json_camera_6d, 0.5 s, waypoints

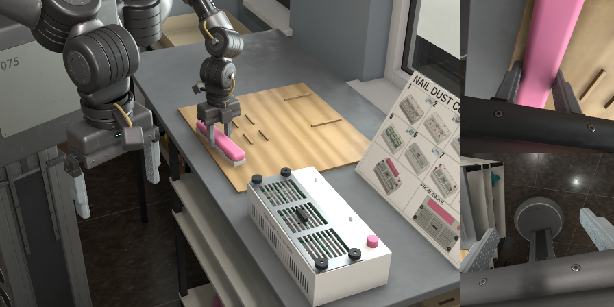R -161 54 943, 1 84 54, -74 37 -56, 110. L -30 -37 1827, 1 84 54, 86 -28 42, 40. Base. Camera 988, -1 -84 -54
{"right": {"position": [-0.161, 0.054, 0.943], "rotation": [0.677, 0.391, -0.624, -0.736, 0.375, -0.563], "gripper": 0.110}, "left": {"position": [-0.030, -0.037, 1.827], "rotation": [-0.504, -0.460, 0.731, 0.863, -0.282, 0.418], "gripper": 0.040}, "base": [0.000, 0.000, 0.000]}

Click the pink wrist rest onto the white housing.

{"right": {"position": [-0.161, 0.054, 0.943], "rotation": [0.676, 0.391, -0.624, -0.736, 0.375, -0.563], "gripper": 0.110}, "left": {"position": [-0.026, -0.049, 1.817], "rotation": [-0.504, -0.460, 0.731, 0.863, -0.282, 0.418], "gripper": 0.030}, "base": [0.000, 0.000, 0.000]}
